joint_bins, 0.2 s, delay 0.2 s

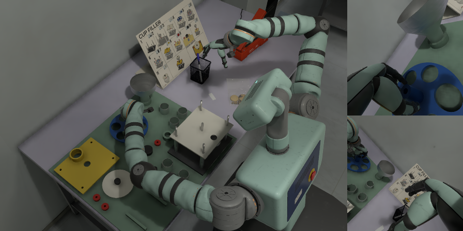R joints 151 93 -104 123 -111 90 -147, 475 -240 1096, 0 0 -100, 100 0 0, 81, tips 13 -10 103, 18 89 104, 3 90 105. L joints 86 30 -58 62 71 -72 56, 712 51 817, 0 0 -100, -97 26 0, 27, tips 12 -12 104, 13 -66 105, 5 -36 62. Torso joints 149. Base. Camera -29 643 1993, 40 -49 -78, -78 -62 -1

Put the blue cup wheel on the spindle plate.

128 128 128 128 128 128 128 255 128 128 128 128 128 128 128 128 128 128 128 128 128 128 128 128 74 128 125 128 128 131 128 128 128 128 128 128 128 128
